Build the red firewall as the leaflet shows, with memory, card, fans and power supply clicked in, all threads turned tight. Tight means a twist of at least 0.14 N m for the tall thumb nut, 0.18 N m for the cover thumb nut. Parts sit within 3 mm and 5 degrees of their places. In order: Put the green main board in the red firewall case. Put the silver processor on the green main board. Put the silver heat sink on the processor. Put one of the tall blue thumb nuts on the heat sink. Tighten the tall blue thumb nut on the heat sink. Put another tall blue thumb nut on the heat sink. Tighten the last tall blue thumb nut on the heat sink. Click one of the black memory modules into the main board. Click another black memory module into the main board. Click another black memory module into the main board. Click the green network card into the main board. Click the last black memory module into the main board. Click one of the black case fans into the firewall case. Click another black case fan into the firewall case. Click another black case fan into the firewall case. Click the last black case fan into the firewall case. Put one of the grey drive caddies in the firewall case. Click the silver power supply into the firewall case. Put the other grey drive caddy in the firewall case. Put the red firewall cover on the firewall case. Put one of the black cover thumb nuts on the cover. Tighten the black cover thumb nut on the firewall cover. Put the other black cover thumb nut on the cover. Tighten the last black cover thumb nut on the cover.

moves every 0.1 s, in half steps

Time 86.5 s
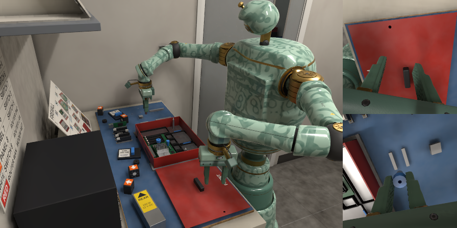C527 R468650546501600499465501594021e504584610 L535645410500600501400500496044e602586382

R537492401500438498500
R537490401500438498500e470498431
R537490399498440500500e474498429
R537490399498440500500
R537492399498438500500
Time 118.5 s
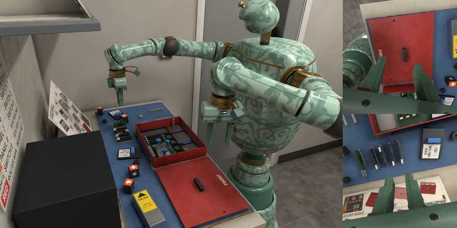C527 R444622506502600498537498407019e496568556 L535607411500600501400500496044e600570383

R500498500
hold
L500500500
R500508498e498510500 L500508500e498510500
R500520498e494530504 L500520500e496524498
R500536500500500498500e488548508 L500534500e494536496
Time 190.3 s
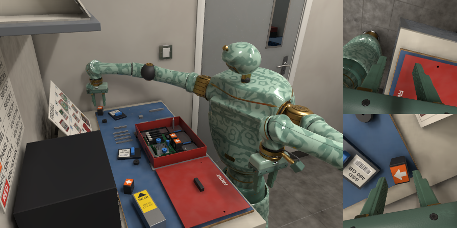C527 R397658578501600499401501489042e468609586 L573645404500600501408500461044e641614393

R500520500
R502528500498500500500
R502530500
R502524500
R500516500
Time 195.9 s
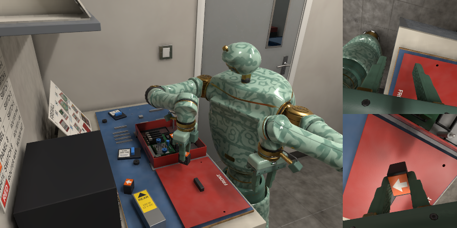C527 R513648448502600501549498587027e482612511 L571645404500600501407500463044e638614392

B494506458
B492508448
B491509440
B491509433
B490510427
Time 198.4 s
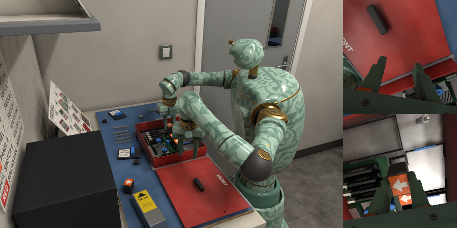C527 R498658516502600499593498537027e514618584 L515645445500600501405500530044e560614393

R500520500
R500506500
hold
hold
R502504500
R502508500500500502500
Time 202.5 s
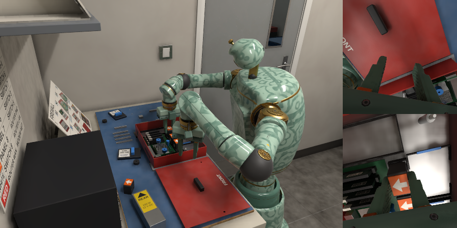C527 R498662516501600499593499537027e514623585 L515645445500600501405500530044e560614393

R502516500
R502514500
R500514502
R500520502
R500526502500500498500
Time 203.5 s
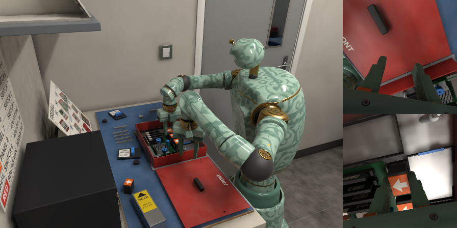C527 R498665516501600499593500537027e514625585 L516645446500600501405500530044e560614393

R502524502500500504500
R500524502500500498500
R500524502502500492500
R500514502502500494500
R502506502500500500500
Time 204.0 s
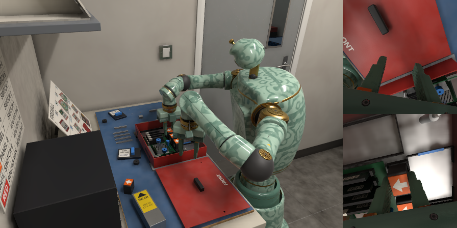C527 R498665516502600499593499538027e514624584 L516645445500600501405500530044e560614393

R502504502
hold
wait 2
R502500502
R502496502
hold
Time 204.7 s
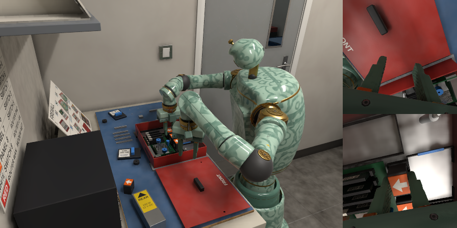C527 R498665516502600499593499538027e514624585 L515645445500600501405500530044e560614393

hold
R502496502500500500510 L492500498500516500500
R502494502500500500508 L480502493500534500500
R500482502e500494498 L464504489500558500500
R500468504 L450506483500580500500
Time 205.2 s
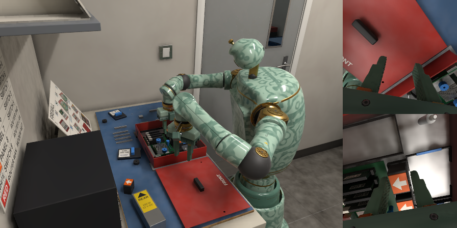C527 R498662516502600499593499538035e514623585 L509645444501600501419500559044e558613394

R495452520 L442506481500592502500
R493444542 L442506481500596502500
R488454570 L442506481500596502500
R484470590 L441506478500598502500
R479482600e514498580 L439506478500598502500
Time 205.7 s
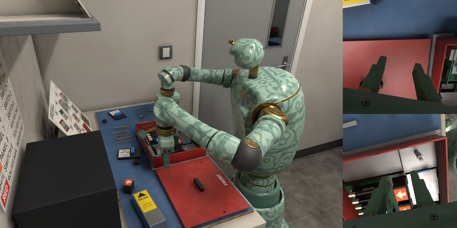C527 R495651532501600499593499538035e515615597 L493647438501600501496499600044e553609398

R479486602e518504578 L440506480500596502500
R481488602e524502579 L440506480500598502500
R481488602e528500575 L441506478500598502500
R481488602e532492573 L441506478500596502500
R481488600e534482567 L441506478500596502500
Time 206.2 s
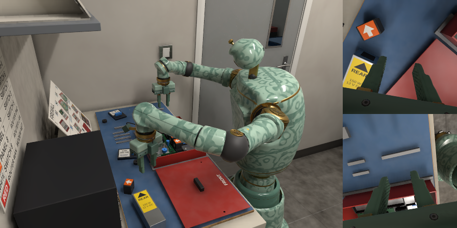C527 R489648560501600499593499538035e522615618 L477649432500600501576499565044e544605404

R484486596e533490557 L439506478500598502500
R484486588e531498549 L440506480500596502500
R488492568e525494537 L444512483500590502500
R493494544e519484525 L452518483500578502500
R497496522 L468528487500554502500
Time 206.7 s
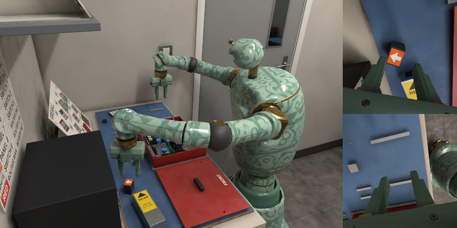C527 R485645578501600499593500538035e529612630 L462653427500600502600500490044e535604415

R500498506 L486532494500526500500
L494522498500510500500
hold
hold
hold
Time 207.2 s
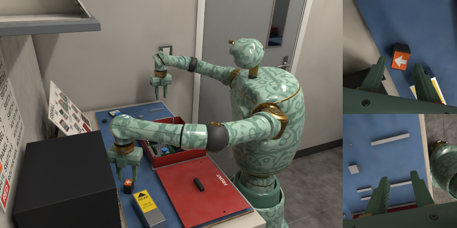C527 R485646578501600499593499538035e530612631 L461657427500600502598500483044e533606417

L502510500
L502520500
L504530500
L502532500
L502526500500500502500
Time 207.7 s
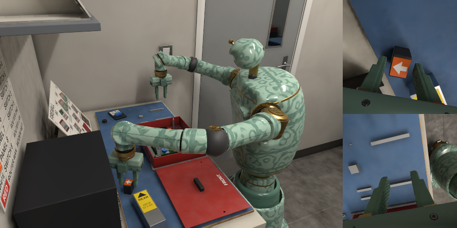C527 R485646578501600499593499538035e530612631 L461664427500600502598500483044e533609416

L502516500
hold
hold
L500498502500500500460
L500500500500500500460
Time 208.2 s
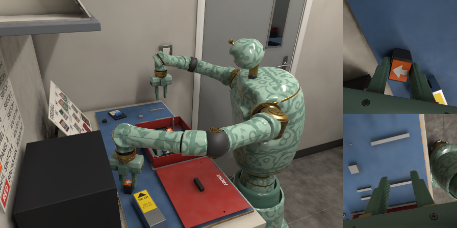C527 R485646578501600499593499538035e530612631 L461665427500600502598501483027e533610415

L502500500500500500468
hold
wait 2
L502486500
R502496500 L502468500
R502496500 L506448506500498500500
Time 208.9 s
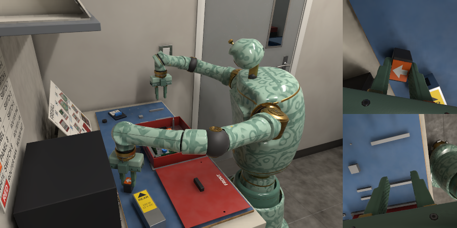C527 R485645578501600499593499538035e530612631 L461662427500600502598501483027e533609416

L516440516500494500500
L537450541500488500500
L558466564500482500500
L572476576500478498500
L578482582500476498500
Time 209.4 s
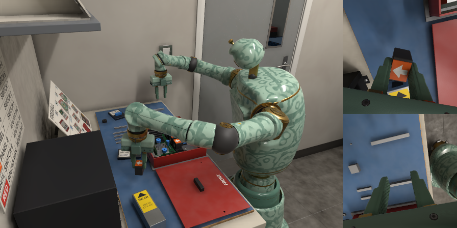C527 R485645578501600499593499538035e530612631 L473651439499600501600501495027e539603410

L578484584500476498500
L576482584502476498500
L576482582502476498500
L578484582502476498500
L578484584500476500500
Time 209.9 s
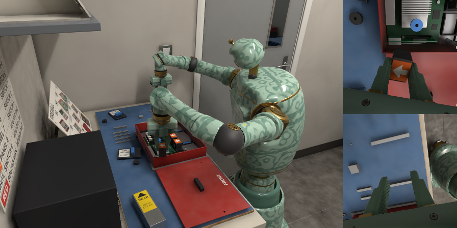C527 R485645578501600499593499538035e530612631 L493646461500600501598500518027e542602408

L576486584500476498500
L574496580502478498500
L566512572502480498500
L547538551500484500500
L527562531
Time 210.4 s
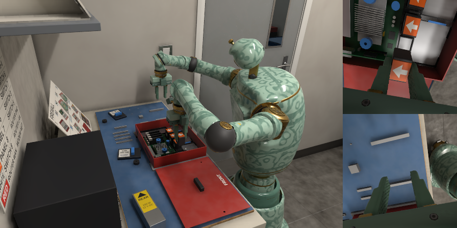C527 R486645578501600499593499538035e530612631 L510649480500600500593500536027e536604413

L512562514502498498500
L504546504
L502524500
L502508500
hold
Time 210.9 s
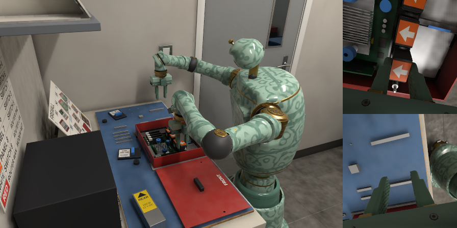C527 R485645578501600499593499538035e530612631 L511659481501600501593499537027e535610413

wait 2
L500502500
L500506500
L500510500498498502500
L500514500
L500518500500500500500e498518500
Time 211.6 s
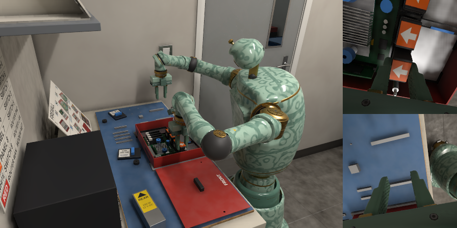C527 R485645578501600499593499538035e530612631 L511661481500600500592500538027e535611413

L502520500
L502522500
L502520500
L502522500
hold
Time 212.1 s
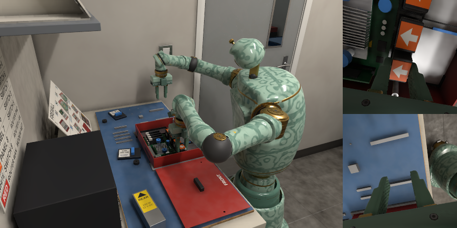C527 R486645578501600499593500538035e530612631 L511664481499600500593501538027e535614413

L502514500
L502506500
L502500500
R500498500 L502496500
hold
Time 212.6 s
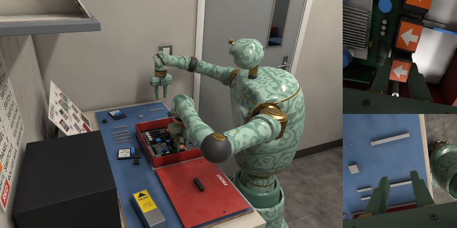C527 R485645578501600499593499538035e530612631 L511664481500600500593500538027e535614413

hold
hold
L500496500
hold
L502496500
hold
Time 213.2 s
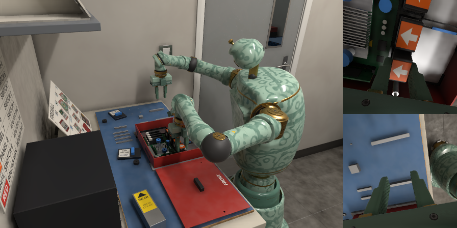C527 R485645578501600499593499538035e530612631 L511663481500600500593500538027e535613413

hold
hold
L500492500
L502484500
L502480500
L502482500
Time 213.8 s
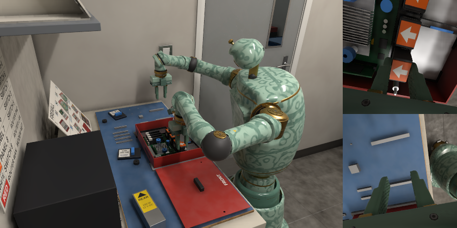C527 R485645578501600499593499538035e530612631 L511660481500600500593500538027e535612413

L500488500
hold
hold
L502500500
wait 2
L500502500
L500506500
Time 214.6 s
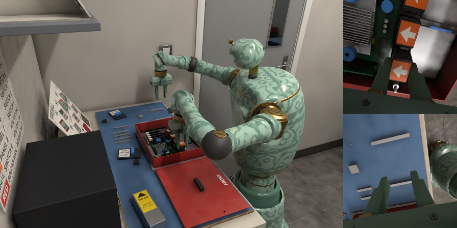C527 R485645578501600499593499538035e530612631 L511659481500600500593500538027e535611413

L502512500
L502514500
L502514500
L502514500
L502516500
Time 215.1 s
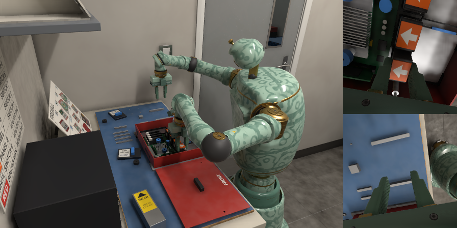C527 R485645578501600499593499538035e530612631 L511663481500600500593500538027e535613413

L502516500
L502518500
L502524500
L500526500496500496500
L500526502494500496500
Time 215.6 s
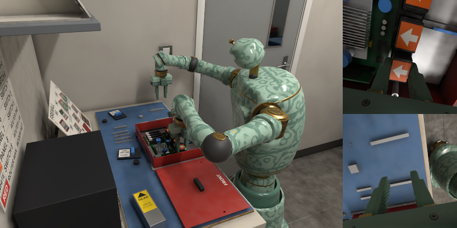C527 R486645578501600499593500538035e530612631 L511664481500600500593501538027e535614413

L502524502502500498500
L502524500508500502500
L502524500504500504500
L502524502498500504500
L502524502498502498500
